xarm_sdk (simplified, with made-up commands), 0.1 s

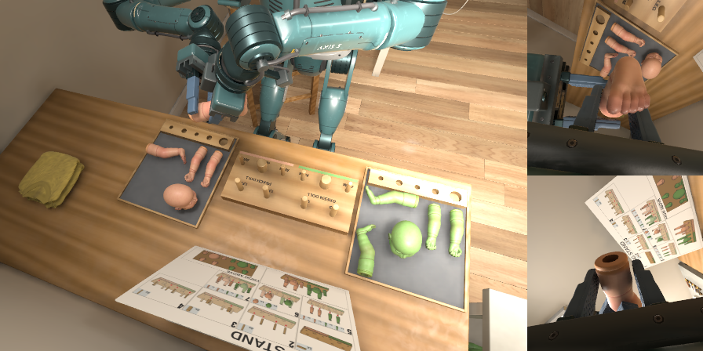R 541 -92 322, 92 30 -24, -34 37 -86, 43. L 535 -59 336, -4 -50 -87, 96 21 -17, 33. Base. Camera 832 176 755, -39 -21 -90, -32 95 -8
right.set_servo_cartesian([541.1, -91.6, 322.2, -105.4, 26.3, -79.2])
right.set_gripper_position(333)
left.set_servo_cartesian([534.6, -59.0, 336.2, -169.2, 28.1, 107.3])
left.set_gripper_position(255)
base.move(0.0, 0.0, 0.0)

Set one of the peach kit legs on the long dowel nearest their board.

right.set_servo_cartesian([540.9, -91.4, 322.1, -105.4, 26.2, -79.2])
right.set_gripper_position(423)
left.set_servo_cartesian([534.7, -58.9, 336.3, -169.1, 28.0, 107.3])
left.set_gripper_position(0)
